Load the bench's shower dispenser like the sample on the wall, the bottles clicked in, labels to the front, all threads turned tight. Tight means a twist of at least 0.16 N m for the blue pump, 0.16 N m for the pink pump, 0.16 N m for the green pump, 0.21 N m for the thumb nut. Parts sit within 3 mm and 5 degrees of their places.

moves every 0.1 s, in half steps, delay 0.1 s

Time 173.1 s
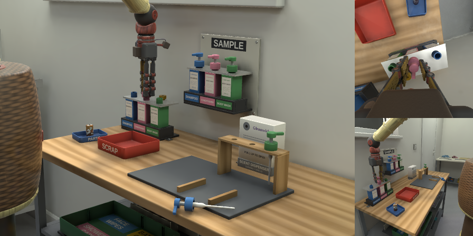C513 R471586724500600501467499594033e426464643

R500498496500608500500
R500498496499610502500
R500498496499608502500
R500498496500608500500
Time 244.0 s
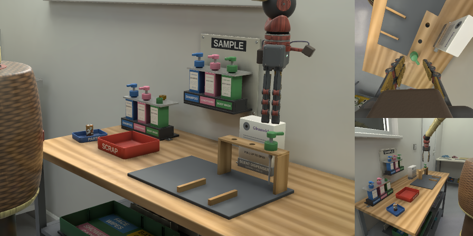C513 R565573576501600500535499593055e474452565

R497498503
R495498507
R493498506
hold
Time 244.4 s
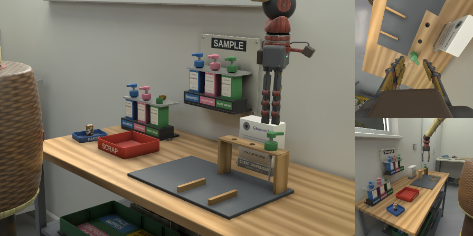C513 R565574577501600500536499593055e474452566

hold
hold
R497518501
R497540501498502499500
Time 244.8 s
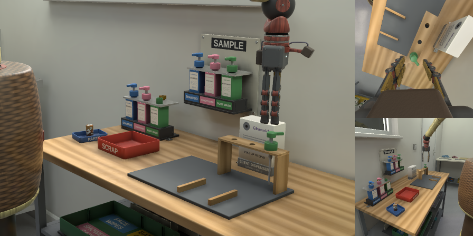C513 R565574577501600500536499593055e474452566

R496556500
R497556501500500500495
R496550500
R496538498501500498490
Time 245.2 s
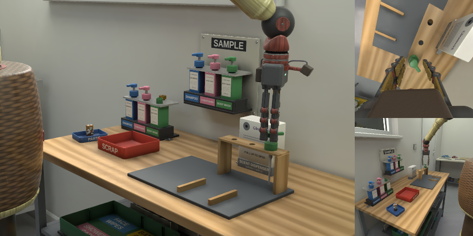C513 R565587577500600500536500593055e476460566

R496520500
R494508500
R497500501
hold
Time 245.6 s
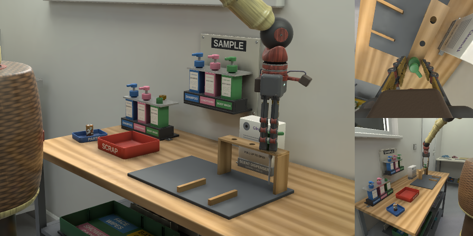C513 R565592577501600500536500593045e477463566

hold
R497494501500500500481
hold
hold
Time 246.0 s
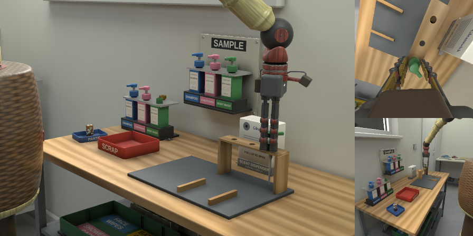C513 R565592577500600500536500593038e478464566

hold
hold
hold
hold
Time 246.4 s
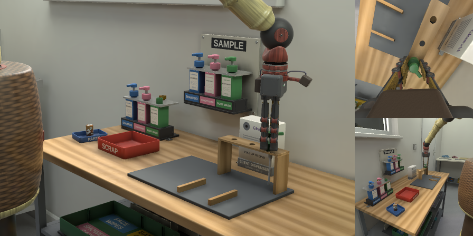C513 R565592577500600500536500593033e478464566

hold
R497492501
R497472501
R497450501
R496432500
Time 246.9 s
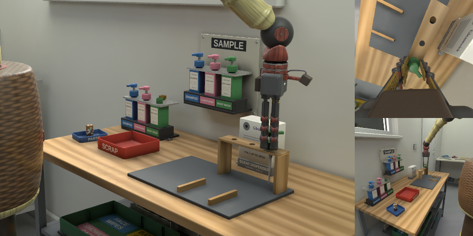C513 R565589577501600500536500593033e476460566

R494428500
R497424501
R497428501
R497436501
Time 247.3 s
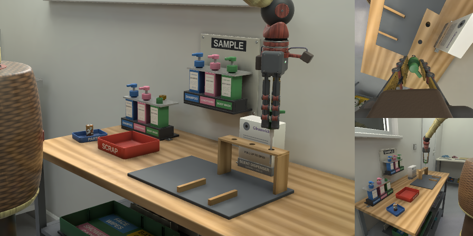C513 R565573577501600500536499593033e473451566

R497448501
R497468501
R497488501
hold
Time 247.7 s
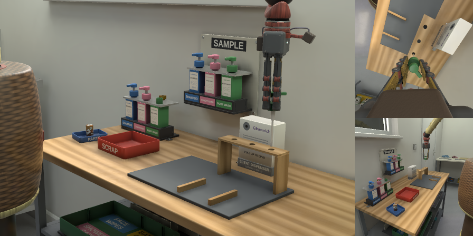C513 R565565577500600500536500593033e472447566

hold
hold
hold
R494494500
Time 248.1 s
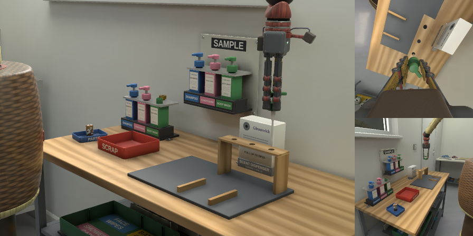C513 R565565577500600500536500593033e472447566

hold
R496494500
hold
hold
R476488512
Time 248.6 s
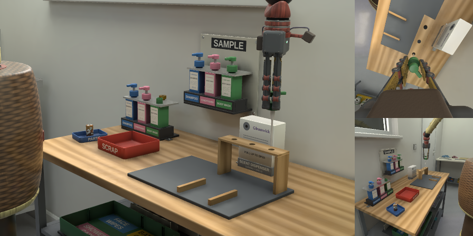C513 R565565577500600500536500593033e471447566

R451478523498496499500
R427468535498494499500
R410464545500494500500
R408466555500494500500
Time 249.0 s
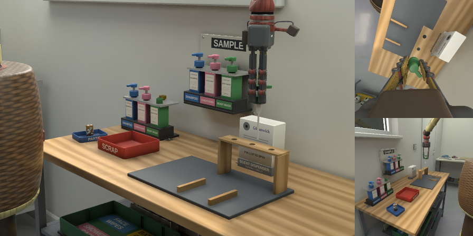C513 R554561583502600500534500594033e465438568

R414470562501492503500
R419476570500492504500
R423480576501492503500
R426482580501492503500
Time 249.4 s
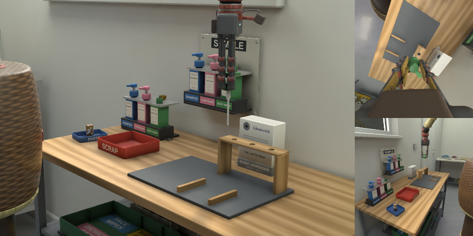C513 R535555597501600500528500596033e453426574

R427482582501492503500
R429484583501492503500
R432484587502490501500
R436486588502490501500
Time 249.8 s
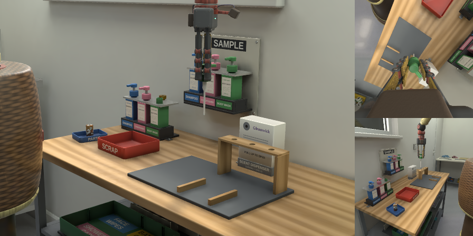C513 R520552615501600500522500598033e443419582

R439488590502492501500
R441490590502492501500
R443490591502492501500
R445492592501492503500
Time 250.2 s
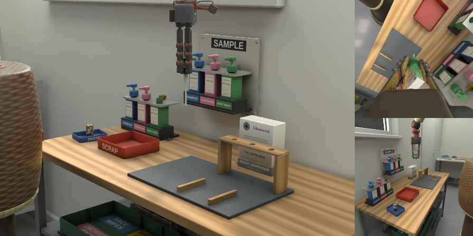C513 R505550638501600500515500599033e434417593

R447494593502492501500
R450496594502490501500
R452496595502490501500
R456496596502492501500
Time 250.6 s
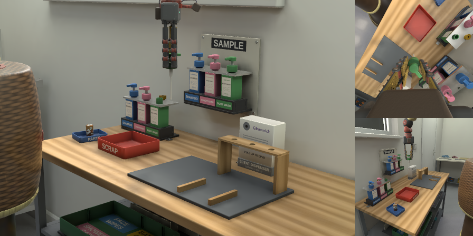C513 R495550656501600500509500600033e431418600

R460498598502492501500
R462500597502492501500
R466502598502492501500
R473506601503492499500
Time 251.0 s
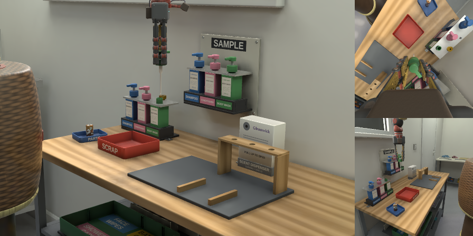C513 R485550682500600500502500600033e427424615

R482510601503492499500
R494516599502492501500
R502518594504494502500
R504522569503496499500
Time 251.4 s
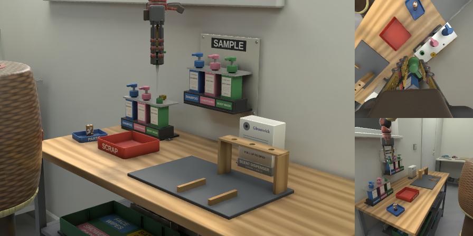C513 R483554702500600500497500600033e428433625

R502520542
R500510515503498499500
hold
hold
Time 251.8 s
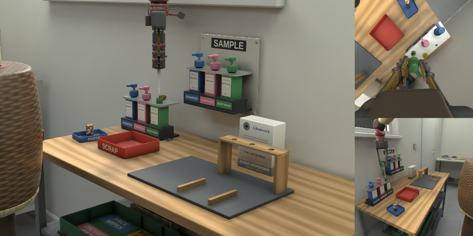C513 R484558710500600500495500600033e429441632

hold
hold
hold
R501498498
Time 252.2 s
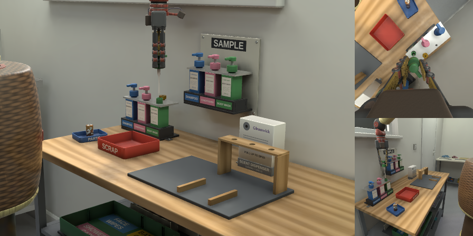C513 R484558710500600501495499600033e429441632

R502496494
hold
hold
hold
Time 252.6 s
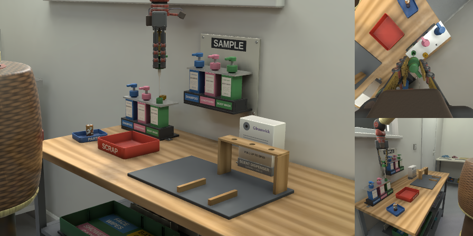C513 R484558710500600501495499600033e429441632

R499498497
R499500497
R500514496
R500530496500502500500
R500550496
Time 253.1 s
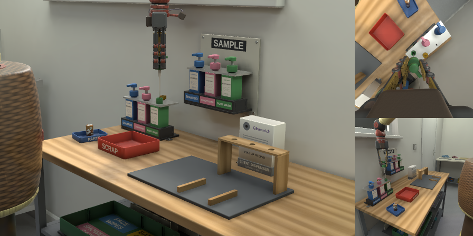C513 R484559710500600501495499600033e430442632

R499560497
R498562495
R498554495
R498542495
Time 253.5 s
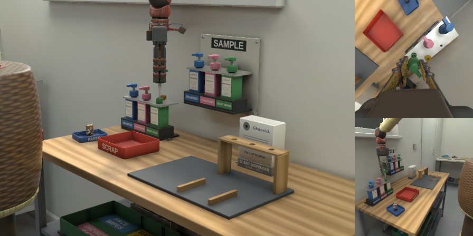C513 R484573710500600500495500600033e432450635

R498534495
R499530497
R499526497
R497514497
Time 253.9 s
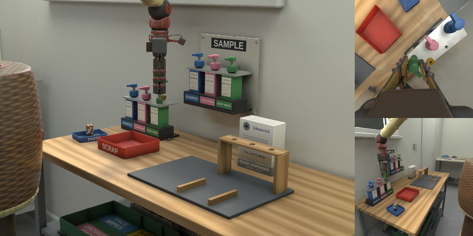C513 R485582710500600501495500600033e433455637

hold
hold
hold
hold
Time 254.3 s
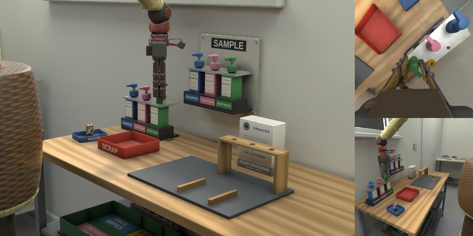C513 R484584710500600501495499600033e433456637

hold
R500494496
hold
hold
hold
